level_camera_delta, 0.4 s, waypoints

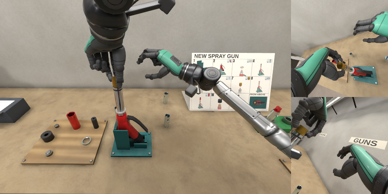R -3 196 446, -76 49 42, -43 -87 25, 45, tips 15 17 124, 23 77 125, 6 77 125, -10 40 66, -22 39 59. L -80 167 307, 1 100 1, 49 0 -87, 30, tips 15 -24 124, 24 -69 125, 6 -69 125, -10 -40 66, -21 -39 60. Base. Head 0 22. Camera 1208, 0 59 81, 100 0 0

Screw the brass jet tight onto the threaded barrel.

R500500500500500500501t500500500i500500500m500500500r500500501l501500500 L501500499499404500501t500499500i500501500m500500500r500500500l499500500 B500500500
